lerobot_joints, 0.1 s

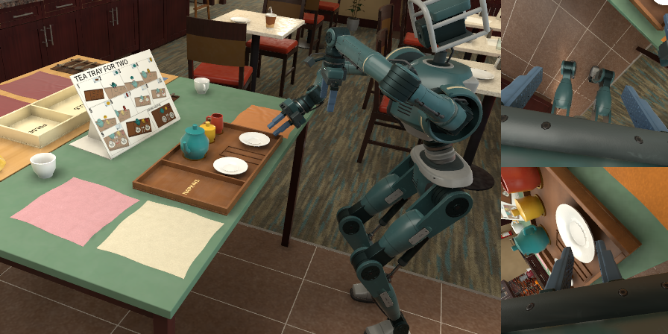R joints 72 45 -88 115 -152 58 -23, 546 -111 56, 74 24 -63, -60 -20 -78, 32. L joints 120 29 -94 99 -63 96 -109, 408 84 259, 0 0 -100, 0 -100 0, 110. Torso joints 332. Base. Camera 775 1517 810, -8 -87 -49, -100 5 8
{"right_j1.pos": 72.2, "right_j2.pos": 45.2, "right_j3.pos": -88.3, "right_j4.pos": 114.6, "right_j5.pos": -152.0, "right_j6.pos": 57.7, "right_j7.pos": -22.6, "right_grip.pos": 29, "left_j1.pos": 119.7, "left_j2.pos": 28.5, "left_j3.pos": -93.8, "left_j4.pos": 99.1, "left_j5.pos": -62.5, "left_j6.pos": 96.1, "left_j7.pos": -108.8, "left_grip.pos": 100, "t1.pos": 332.3, "forward.pos": 0.0, "left.pos": 0.0, "turn_left.pos": 0.0}

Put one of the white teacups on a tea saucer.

{"right_j1.pos": 75.0, "right_j2.pos": 47.1, "right_j3.pos": -86.9, "right_j4.pos": 118.4, "right_j5.pos": -147.2, "right_j6.pos": 61.0, "right_j7.pos": -23.9, "right_grip.pos": 37, "left_j1.pos": 119.7, "left_j2.pos": 28.5, "left_j3.pos": -93.8, "left_j4.pos": 99.1, "left_j5.pos": -62.5, "left_j6.pos": 96.1, "left_j7.pos": -108.8, "left_grip.pos": 100, "t1.pos": 332.3, "forward.pos": 0.1, "left.pos": 0.0, "turn_left.pos": 0.0}
